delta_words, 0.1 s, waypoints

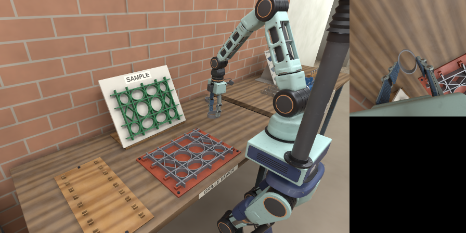R 230 564 1114, 0 100 1, 40 1 -92, 57. Base. Camera 650, 0 48 88, 100 0 0

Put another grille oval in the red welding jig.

R left 75 near 92 ccw 9 close 9 B499500500
